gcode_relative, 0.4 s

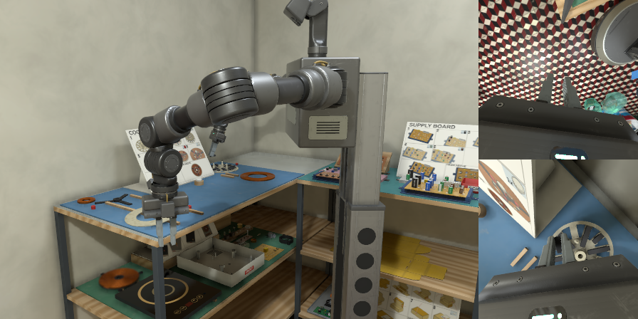R 466 -655 943, 32 13 -94, 35 -94 -1, 13. L 499 400 914, 0 0 -100, -94 -35 0, 20. Base. Camera 304 1314 1312, 1 -98 -20, -100 -1 -1

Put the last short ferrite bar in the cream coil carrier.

T1 G91 G1 X16.3 Y-25.1 Z-31.6 A0.8 B-2.3 C1.7 S7.0
